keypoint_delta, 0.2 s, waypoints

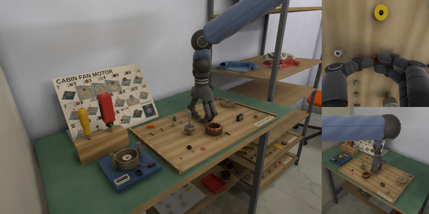R 161 430 827, 0 100 -1, 59 0 -81, 6, tips 0 -17 159, 15 16 160, -15 7 159. Base. Camera 445, -3 39 92, 100 7 0

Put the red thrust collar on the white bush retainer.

R499489499504500496497500505t500502498i500496498m500500500 B500500500
